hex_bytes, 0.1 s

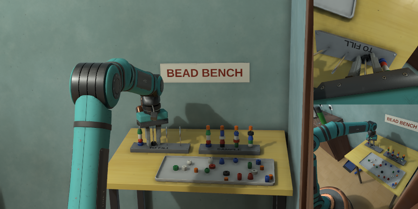R -51 726 1811, 0 100 0, -94 0 -33, 28. Camera 757, -2 30 95, 100 5 0

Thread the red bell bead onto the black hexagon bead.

80180178680C8017F2BE7
